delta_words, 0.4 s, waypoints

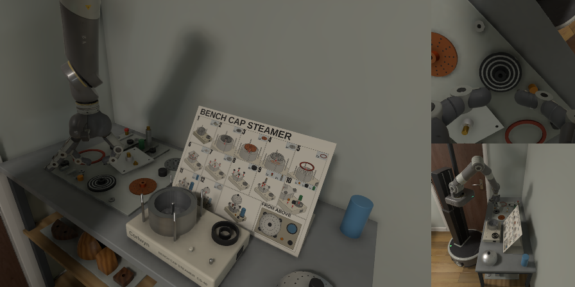R -343 454 705, 0 100 0, -98 0 -19, 30, tips 0 -28 158, 30 123 159, 0 26 160, -30 123 159. Base. Camera 1342, 3 45 89, 100 -7 0

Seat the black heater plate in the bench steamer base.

R right 4 down 69 ccw 6 open 1t500501500i500503497m500500501r500503497 B500500500
